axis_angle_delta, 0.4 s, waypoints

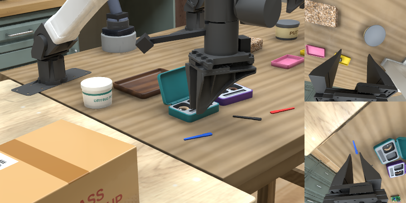R 514 -358 941, 1 -3 -100, -84 54 -3, 24. L 397 293 988, -11 -2 -99, 4 100 -2, 75. Camera 976 -1031 1273, -60 71 -37, 78 63 -3

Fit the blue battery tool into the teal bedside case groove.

right position: 0.4 -0.2 -3.0; rotation: -0.02 0.10 0.99 3.6
